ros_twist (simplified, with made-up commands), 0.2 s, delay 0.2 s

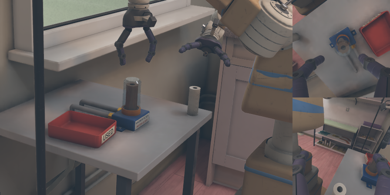R 327 -105 195, -33 94 -11, 92 34 18, 126, tips 0 -74 146, 0 74 147. L 454 92 204, 0 0 -100, 43 90 0, 69, tips 0 43 146, 0 -42 147. Base. Camera -257 1225 585, 48 -81 -35, -85 -53 6

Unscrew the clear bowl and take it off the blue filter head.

right_twist: {linear: {x: 0.000, y: 0.000, z: 0.000}, angular: {x: 0.00, y: 0.00, z: 0.00}}
right_gripper: {position: 0.126}
right_thumb: {thumb_x: 0.000, thumb_y: 0.000, thumb_z: 0.000}
right_index: {index_x: 0.000, index_y: 0.000, index_z: 0.000}
left_twist: {linear: {x: 0.005, y: 0.003, z: -0.045}, angular: {x: 0.00, y: 0.00, z: 0.00}}
left_gripper: {position: 0.031}
left_thumb: {thumb_x: 0.000, thumb_y: -0.100, thumb_z: -0.015}
left_index: {index_x: 0.000, index_y: 0.144, index_z: -0.030}
cmd_vel: {linear: {x: 0.000, y: 0.000}, angular: {z: 0.00}}
